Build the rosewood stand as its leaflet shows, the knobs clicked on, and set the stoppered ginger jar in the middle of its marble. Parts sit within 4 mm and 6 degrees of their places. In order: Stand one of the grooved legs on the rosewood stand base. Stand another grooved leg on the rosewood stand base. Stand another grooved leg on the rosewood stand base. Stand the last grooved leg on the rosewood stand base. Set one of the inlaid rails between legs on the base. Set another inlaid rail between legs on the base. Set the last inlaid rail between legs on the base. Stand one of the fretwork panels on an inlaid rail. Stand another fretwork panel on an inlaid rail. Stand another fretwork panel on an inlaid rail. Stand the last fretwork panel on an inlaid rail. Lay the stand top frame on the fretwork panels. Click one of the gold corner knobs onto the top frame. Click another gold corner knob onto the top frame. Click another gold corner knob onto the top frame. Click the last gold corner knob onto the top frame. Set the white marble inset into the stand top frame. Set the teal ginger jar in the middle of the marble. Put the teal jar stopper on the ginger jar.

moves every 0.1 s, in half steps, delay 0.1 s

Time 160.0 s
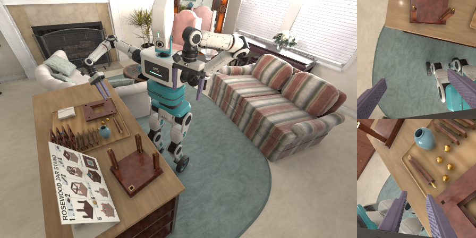C542 R380685505549575455427563526040e375616603 L516615425500600500418500557128e579567461

R516520474517542473500
R516520474517540471500
R516520474516540469500
R516520474516542469500
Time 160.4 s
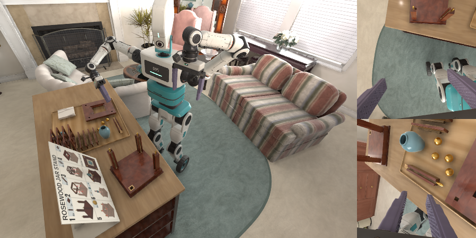C542 R384689499549571449455571555040e373618601 L516615425500600500418500557128e579567461

R516520474518540470500
R516520474517538468500
R513520473516540467500
R514522475516538467500
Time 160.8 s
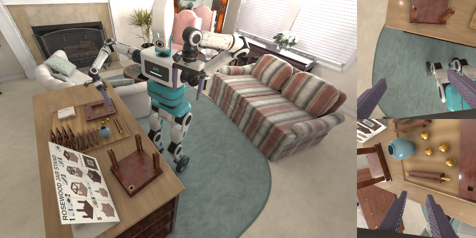C542 R387694493549566443493568573040e372622600 L516615425500600500418500557128e579567461

R516522474516538467500
R516520474518538466500
R516520474517536464500
R513520473516534465500
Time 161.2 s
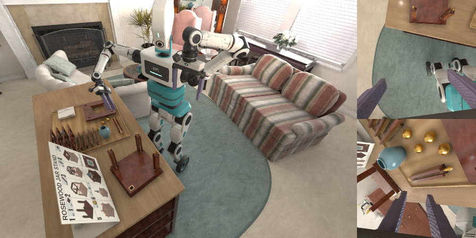C542 R390698488549562438527557578040e370627597 L516615425500600500418500557128e579567461

R514520475517534464500
R517520476516534462500
R516520474516534462500
R516520474516532462500
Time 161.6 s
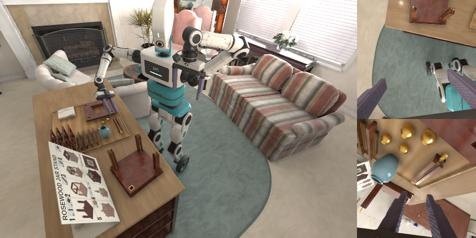C542 R394703482549555432564530571040e369633595 L516615425500600500418500557128e579567461

R514524475516532462500
R511536478513526468500
R508544485510518477500
R505530493504510487500
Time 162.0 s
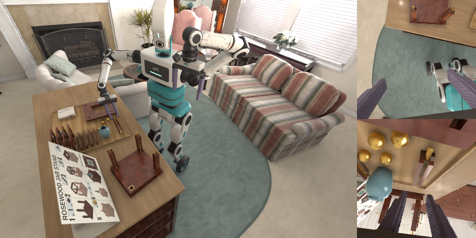C542 R397710476548550428582503557040e368640592 L516615425500600500418500557128e579567461

R501510497
R500502500
R500500500501500502500
hold
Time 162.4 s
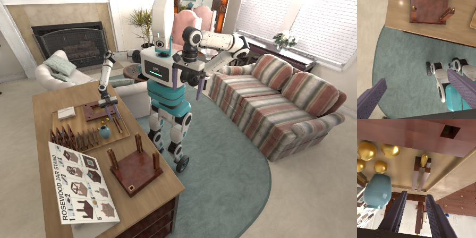C542 R397713476548549427584499554040e369643591 L516615425500600500418500557128e579567461

hold
R500520500
R500542500
R500550500
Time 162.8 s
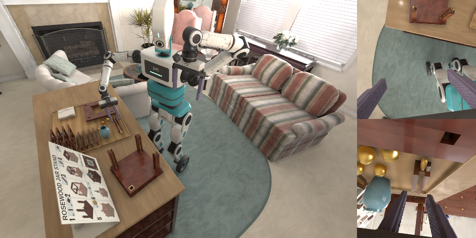C542 R397716476547550427584500554040e369644590 L516615425500600500418500557128e579567461

R500544500
R500526500
hold
hold
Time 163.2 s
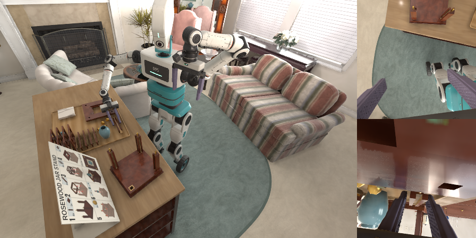C542 R398723476548550427584500555040e370650588 L516615425500600500418500557128e579567461

R500500500501500502460
hold
hold
hold
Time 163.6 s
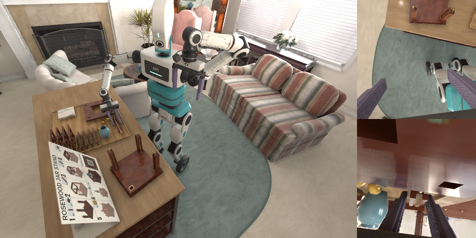C542 R397724476547550427584500554028e370650588 L516615425500600500418500557128e579567461

hold
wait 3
R500464500
R500428500
R500408500
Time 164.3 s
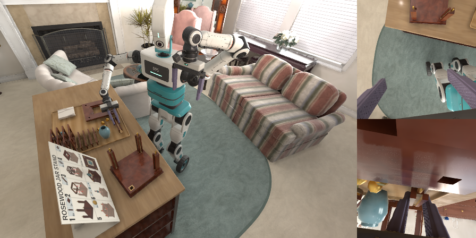C542 R397721476547550427584500554025e369648589 L516615425500600500418500557128e579567461

R501400497
R499398498
R500398500
R502396499
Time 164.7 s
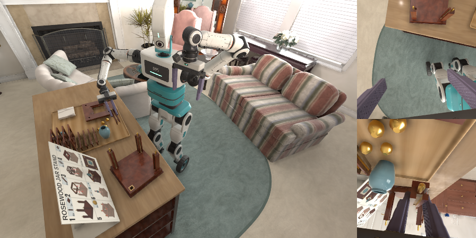C542 R397702476547551428584500554025e368635594 L516615425500600500418500557128e579567461

R502400499
R499410498
R499426498
R502458499
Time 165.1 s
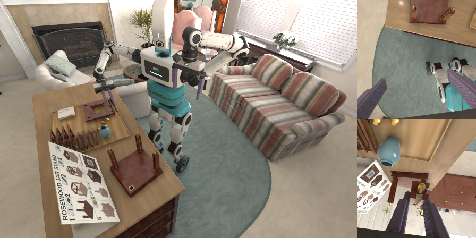C542 R397680476547551428584500554025e370625598 L516615425500600500418500557128e579567461

hold
hold
hold
hold
